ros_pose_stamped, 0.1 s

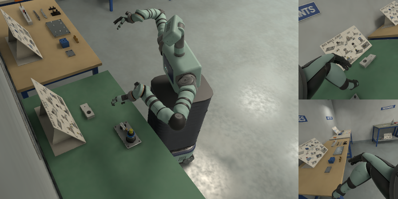R 358 -460 1148, 78 9 -62, 1 -99 -13, 81, tips 13 -10 103, 18 89 104, 3 90 105. L 488 153 1001, 19 -31 -93, -98 -3 -19, 40, tips 13 -13 104, 20 -66 106, 6 -66 105. Base. Camera 717 1206 2235, -25 -62 -74, -95 30 8
right_pose: {position: {x: 0.3581, y: -0.4596, z: 1.1479}, orientation: {x: -0.899, y: 0.022, z: -0.433, w: 0.059}}
right_gripper: {position: 0.0806}
right_thumb: {thumb_x: 0.0126, thumb_y: -0.0103, thumb_z: 0.1033}
right_index: {index_x: 0.0178, index_y: 0.0890, index_z: 0.1043}
right_middle: {middle_x: 0.0034, middle_y: 0.0896, middle_z: 0.1053}
left_pose: {position: {x: 0.4883, y: 0.1527, z: 1.0010}, orientation: {x: 0.694, y: -0.696, z: 0.180, w: 0.045}}
left_gripper: {position: 0.0397}
left_thumb: {thumb_x: 0.0128, thumb_y: -0.0133, thumb_z: 0.1044}
left_index: {index_x: 0.0198, index_y: -0.0655, index_z: 0.1057}
left_middle: {middle_x: 0.0057, middle_y: -0.0656, middle_z: 0.1055}
base: {forward: 0.0000, left: 0.0000, turn_left: 0.000}

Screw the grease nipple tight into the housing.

right_pose: {position: {x: 0.3582, y: -0.4596, z: 1.1479}, orientation: {x: -0.899, y: 0.022, z: -0.433, w: 0.059}}
left_pose: {position: {x: 0.4900, y: 0.1303, z: 1.0120}, orientation: {x: 0.692, y: -0.687, z: 0.216, w: 0.059}}
left_gripper: {position: 0.0398}
left_thumb: {thumb_x: 0.0131, thumb_y: -0.0133, thumb_z: 0.1051}
left_index: {index_x: 0.0197, index_y: -0.0657, index_z: 0.1057}
left_middle: {middle_x: 0.0056, middle_y: -0.0657, middle_z: 0.1054}
